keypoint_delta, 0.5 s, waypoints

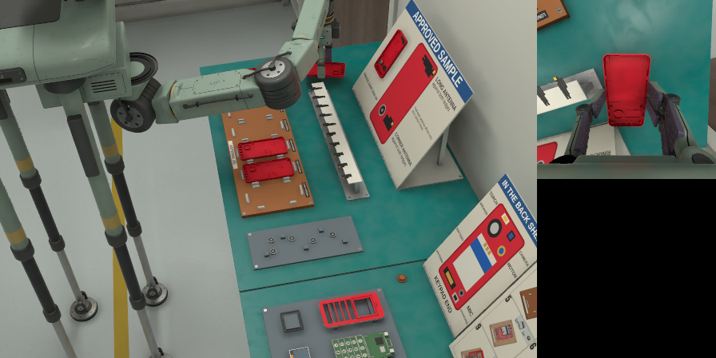R 95 1146 1637, 1 100 0, 15 0 99, 64. Base. Camera 1203, -4 70 72, 100 5 0

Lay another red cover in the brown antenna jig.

R471464404460501530538501471 B500500500
